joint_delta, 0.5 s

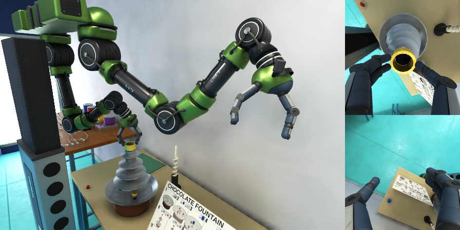R joints 75 52 93 -19 -108 147, 138 -826 669, -52 -4 -85, -38 91 19, 97, tips 0 -58 146, 12 56 147, -12 56 147. L joints -75 4 121 -23 -92 -150, 232 -178 392, 0 1 -100, 80 -60 -1, 50, tips 0 35 145, 12 -32 147, -12 -32 147. Torso joints 800. Base. Camera -315 -952 810, 72 63 -28, 66 -75 2

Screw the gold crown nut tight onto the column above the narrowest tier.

R500501499500500500501t500499500i500501500m500501500 L470540461354376715493t500494500i500501500m500502500 B500500500
